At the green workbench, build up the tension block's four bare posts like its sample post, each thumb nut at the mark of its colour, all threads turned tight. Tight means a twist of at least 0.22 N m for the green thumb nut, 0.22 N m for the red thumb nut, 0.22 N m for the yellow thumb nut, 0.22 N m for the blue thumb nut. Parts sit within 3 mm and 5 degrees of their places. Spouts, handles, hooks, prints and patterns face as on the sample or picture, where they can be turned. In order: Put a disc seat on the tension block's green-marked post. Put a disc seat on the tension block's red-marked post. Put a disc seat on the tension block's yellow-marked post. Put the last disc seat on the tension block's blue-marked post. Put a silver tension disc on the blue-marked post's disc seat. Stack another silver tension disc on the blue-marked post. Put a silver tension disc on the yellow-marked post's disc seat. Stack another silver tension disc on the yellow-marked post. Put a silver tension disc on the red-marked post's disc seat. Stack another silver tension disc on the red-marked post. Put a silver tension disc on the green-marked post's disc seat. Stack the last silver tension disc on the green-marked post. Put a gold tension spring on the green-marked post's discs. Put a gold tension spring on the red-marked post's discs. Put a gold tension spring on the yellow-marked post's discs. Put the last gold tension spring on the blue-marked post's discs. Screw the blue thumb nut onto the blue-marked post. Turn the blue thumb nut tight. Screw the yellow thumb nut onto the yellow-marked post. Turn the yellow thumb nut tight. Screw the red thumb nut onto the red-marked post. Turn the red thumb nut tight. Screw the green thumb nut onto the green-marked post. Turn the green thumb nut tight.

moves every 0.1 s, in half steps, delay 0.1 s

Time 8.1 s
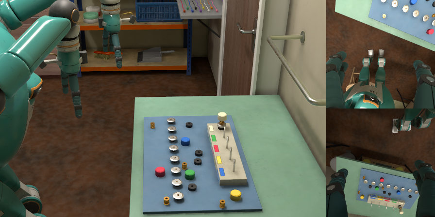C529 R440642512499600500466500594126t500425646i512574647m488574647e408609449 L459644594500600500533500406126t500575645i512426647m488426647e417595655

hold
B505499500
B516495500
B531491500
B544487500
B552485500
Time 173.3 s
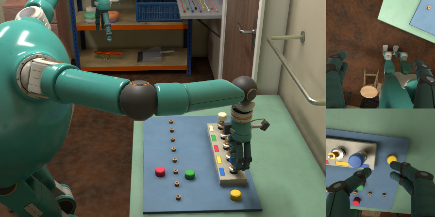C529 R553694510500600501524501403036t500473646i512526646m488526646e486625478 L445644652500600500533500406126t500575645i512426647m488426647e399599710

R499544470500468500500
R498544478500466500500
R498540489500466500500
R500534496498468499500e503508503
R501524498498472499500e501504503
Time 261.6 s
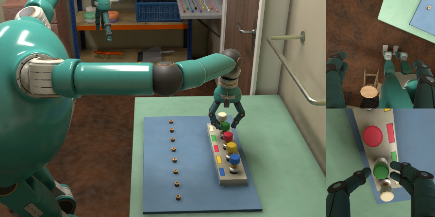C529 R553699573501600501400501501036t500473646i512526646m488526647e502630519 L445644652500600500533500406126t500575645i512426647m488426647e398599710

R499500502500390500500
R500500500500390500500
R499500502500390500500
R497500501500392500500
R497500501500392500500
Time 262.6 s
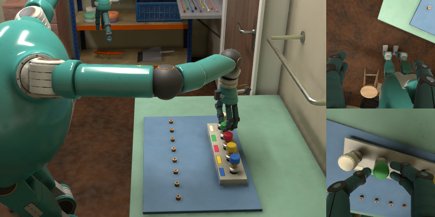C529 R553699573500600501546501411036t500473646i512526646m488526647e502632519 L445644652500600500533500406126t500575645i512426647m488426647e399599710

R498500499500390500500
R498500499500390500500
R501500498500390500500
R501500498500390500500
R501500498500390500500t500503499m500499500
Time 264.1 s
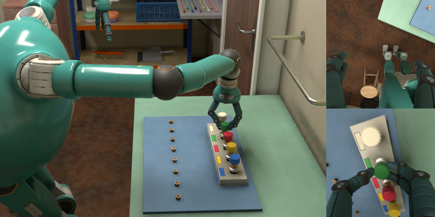C529 R552699573500600500596500472022t500481645i512520646m488520646e502633518 L445644652500600500533500406126t500575645i512426647m488426647e399599710

R502498501500602500500t500523489i500483493m500481492
R502498501500602500500t500521490i500484494m500482493
R500500500500600500500
R501500498500602500500
R501498498500602500500
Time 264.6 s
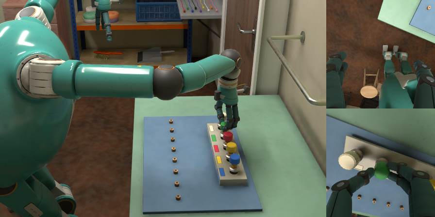C529 R553699574500600501533501406022t500481644i512520646m488520646e502633519 L445644652500600500533500406126t500575645i512426647m488426647e399599710

R501500498500602500500t500525488i500482493m500480492e500490500
R501500498500602500500t500528486i500479492m500477491
R501498498500602500500t500530483i500477490m500475489
R501500498500602500500
R501500498500602500500
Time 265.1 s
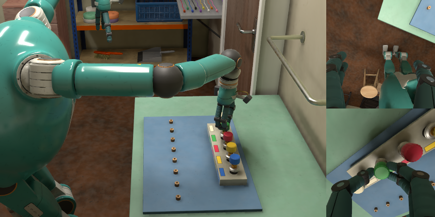C529 R553699574501600501442501419021t500481644i512519646m488519646e502631519 L445644652500600500533500406126t500575645i512426647m488426647e399599710

R499498497500602500500t500530484
R498498499500602500500
R498498499500602500500
R498498499500604500500
R498498499500602500500
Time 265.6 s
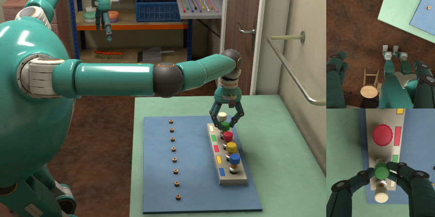C529 R553699573501600500400501499021t500481644i512519646m488520646e502631519 L445644652500600500533500406126t500575645i512426647m488426647e399599710

R498498499500580500500
R497498501500542500500
hold
hold
Rt500523489i500483494m500480493
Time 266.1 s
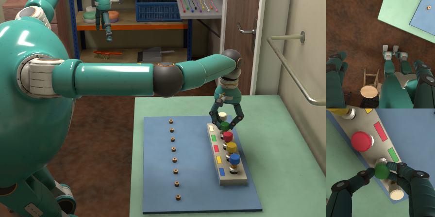C529 R553699573500600500410500543021t500481644i512519646m488520646e502631519 L445644652500600500533500406126t500575645i512426647m488426647e399599710

Rt500508497i500494498m500493498
Rt500499500i500501500m500501500
R499500502t500498500i500502500m500502500
Rt500498500i500504500m500503500
R500500500t500498500i500504500m500503500
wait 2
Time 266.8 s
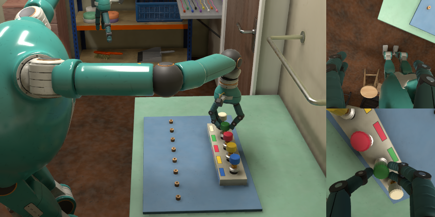C529 R553699573500600500410500544029t500477645i512522646m488523646e502631519 L445644652500600500533500406126t500575645i512426647m488426647e399599710

R500498500t500499500
R500488500t500498500i500501500m500501500
R500474500t500495500i500504500m500504500
R500452500t500486500i500513500m500513500
R498434499i500513500
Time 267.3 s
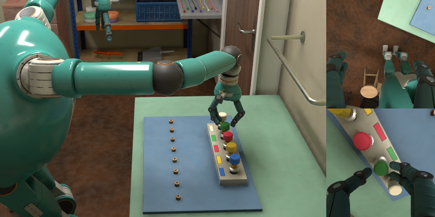C529 R553695573500600500410500544036t500473645i512526646m488526646e502629519 L445644652500600500533500406126t500575645i512426647m488426647e399599710

R491414501
R478406501
R463412501m500502500e488448476
R449424500500500500500t500499501i500501501
R435438502
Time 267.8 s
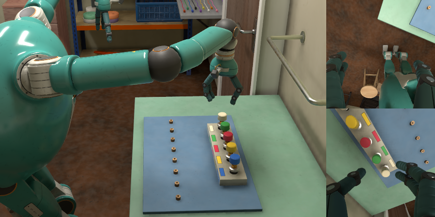C529 R547672573501600500410501544058t500462645i512537646m488537646e501618516 L445644652499600500533500406126t500575645i512426647m488426647e399599710

R431450502
R442468502
R458482504
R478492502
hold
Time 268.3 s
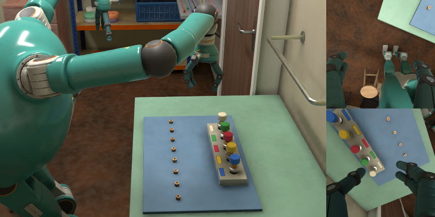C529 R532662574501600500410501544060t500461646i512538647m488538646e498611508 L445644652500600500533500406126t500575645i512426647m488426647e399599710

hold
hold
hold
hold
hold
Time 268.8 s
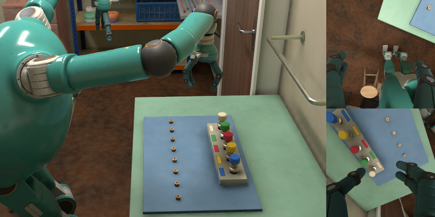C529 R532662574500600500410500544060t500461646i512538647m488538646e498611508 L445644652500600500533500406126t500575645i512426647m488426647e399599710

hold
hold
hold
hold
hold
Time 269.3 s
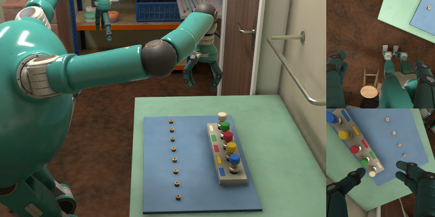C529 R532662574500600500410500544060t500461646i512538647m488538646e498611508 L445644652500600500533500406126t500575645i512426647m488426647e399599710

done
